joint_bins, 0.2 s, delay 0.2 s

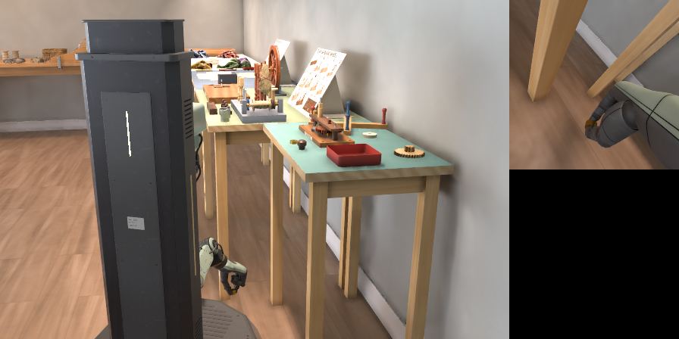R joints -7 -7 98 -29 -68 53, 515 -25 139, 0 0 -100, 76 -65 0, 0, tips 20 42 148, 22 66 150, 8 54 76, -14 52 67. Torso joints 90. Base. Camera -1243 -601 1216, 92 25 -29, 26 -97 -1

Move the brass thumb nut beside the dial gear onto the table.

128 128 125 127 130 129 0 128 128 128 128 128 128 128 128 128 128 128 128 138 128 128 128
